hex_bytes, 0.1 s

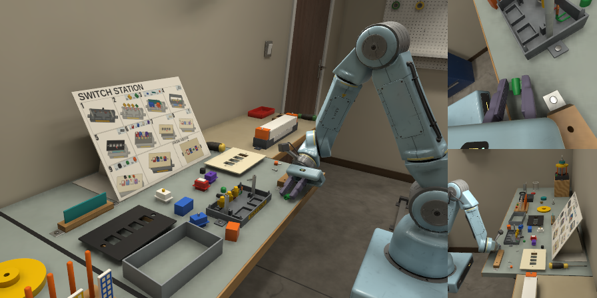R 192 422 828, -57 55 -62, -65 16 74, 23. Camera 437, 2 34 94, 100 -5 0

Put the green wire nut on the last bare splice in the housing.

80A7FD7F9800800800FFF
